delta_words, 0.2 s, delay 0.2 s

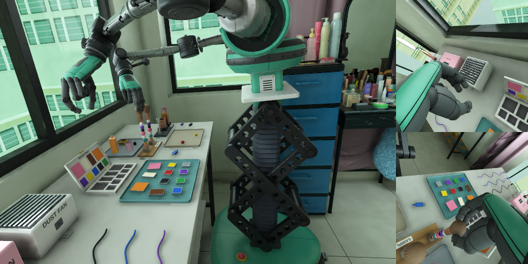R -261 206 919, 1 100 3, 47 2 -88, 26, tips 15 25 124, 24 66 125, 6 66 125, -10 43 56, -22 42 51. L -332 127 631, -1 100 0, 65 0 76, 24, tips 15 -27 125, 24 -67 126, 6 -67 125, -10 -40 66, -21 -39 60. Base. Camera 414, -3 34 94, 100 8 0

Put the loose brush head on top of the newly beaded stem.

R down 3 tipaway 0 close 14t501511498i499495499m500495499r500500500l500500500 L right 0 open 1t500500500i500500500m500499500r500500500l500500500 B500500500
